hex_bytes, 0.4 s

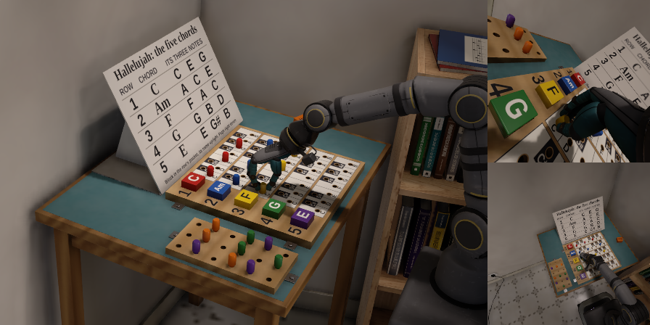R 107 878 1338, -1 100 0, -98 -1 19, 10, tips 12 27 104, 20 49 105, 6 49 105. Base. Camera 918, 4 52 85, 100 -7 0

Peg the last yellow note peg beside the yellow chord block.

8048027E5800800800D4C7FF78681C80683D80680484B81B800800800
